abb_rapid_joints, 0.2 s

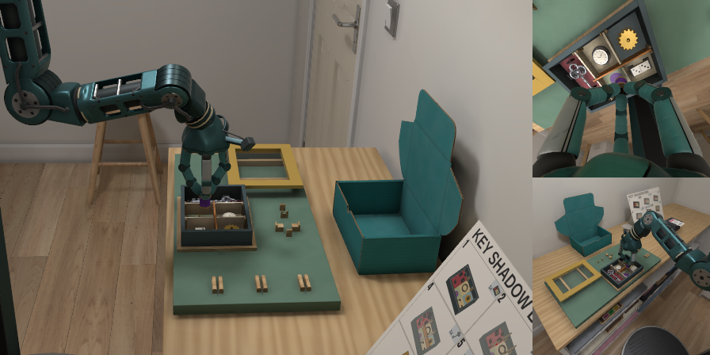R joints -4 -2 108 26 -76 138, 411 73 116, 1 0 -100, -68 -73 0, 9, tips 0 -11 151, 12 7 152, -12 7 151. Torso joints 814. Base. Camera 717 -1176 803, -13 88 -45, 98 17 5
MoveAbsJ [-4.3,-2.2,108.4,26.5,-75.9,137.7], vmax, fine, tool0;
g_MoveTo 8.6;
Set_thumb [0.0,-10.7,150.8];
Set_index [11.8,6.8,151.8];
Set_middle [-11.7,6.7,151.5];
Set_torso [814.5];
Set_base [0.0,0.0,0.0];

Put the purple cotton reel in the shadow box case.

MoveAbsJ [-6.5,-3.6,107.5,27.7,-74.8,135.6], vmax, fine, tool0;
g_MoveTo 0.0;
Set_thumb [0.0,-4.4,147.7];
Set_index [-0.1,-0.1,144.5];
Set_middle [-0.2,0.2,145.0];
